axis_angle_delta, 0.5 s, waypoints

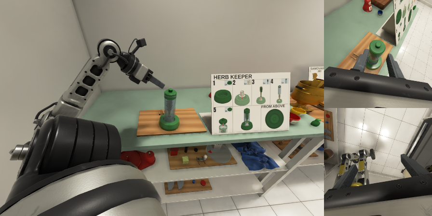R 296 -359 254, 0 0 -100, 0 -100 0, 110. L 334 464 260, 78 -9 -62, -12 -99 0, 45. Base. Head 56 33. Camera 89 74 435, 47 70 -55, 83 -56 0

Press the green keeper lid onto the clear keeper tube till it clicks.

right position: 0.0 0.0 0.0
left position: -0.5 0.0 0.0; rotation: -0.17 -0.97 -0.16 1.7
base: 0.0 0.0 0.0
